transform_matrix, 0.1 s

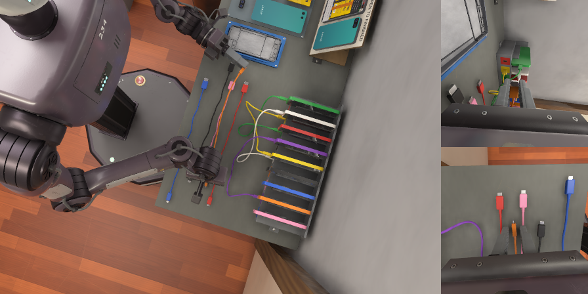R 372 -153 17, 3 -21 -98, -100 -9 -1, 21. L 369 206 86, 94 -34 -9, 9 -2 100, 16. Base. Camera 429 -171 1334, -4 10 -99, 95 31 0
right matrix: 0.090 -0.996 0.026 0.372 -0.974 -0.094 -0.208 -0.153 0.209 -0.007 -0.978 0.017; gripper: 0.021
left matrix: 0.337 0.087 0.937 0.369 0.941 -0.025 -0.337 0.206 -0.006 0.996 -0.091 0.086; gripper: 0.016
base: 0.000 0.000 0.000

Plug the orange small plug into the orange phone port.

right matrix: 0.090 -0.996 0.027 0.372 -0.974 -0.094 -0.208 -0.153 0.209 -0.007 -0.978 0.017; gripper: 0.000
left gripper: 0.000
